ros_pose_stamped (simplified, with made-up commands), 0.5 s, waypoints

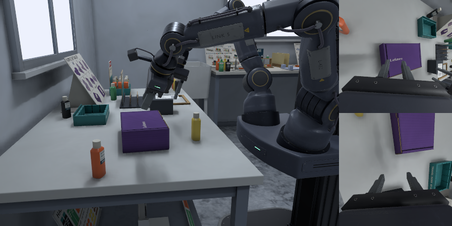R 470 -190 126, 33 11 -94, 94 -4 33, 63. L 590 110 169, 30 -50 -81, -17 -87 47, 33. Base. Camera 663 909 353, -17 -95 -27, -98 18 0
right_pose: {position: {x: 0.4698, y: -0.1901, z: 0.1262}, orientation: {x: 0.703, y: 0.689, z: 0.158, w: 0.080}}
right_gripper: {position: 0.0626}
left_pose: {position: {x: 0.5897, y: 0.1100, z: 0.1685}, orientation: {x: 0.951, y: -0.046, z: 0.171, w: 0.255}}
left_gripper: {position: 0.0325}
base: {forward: 0.0000, left: 0.0000, turn_left: 0.000}

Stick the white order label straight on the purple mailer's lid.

right_pose: {position: {x: 0.4128, y: -0.3268, z: 0.1377}, orientation: {x: 0.697, y: 0.668, z: 0.239, w: 0.101}}
left_pose: {position: {x: 0.5898, y: 0.1099, z: 0.1683}, orientation: {x: 0.951, y: -0.045, z: 0.168, w: 0.254}}
left_gripper: {position: 0.0000}
base: {forward: 0.0000, left: 0.0001, turn_left: 0.000}
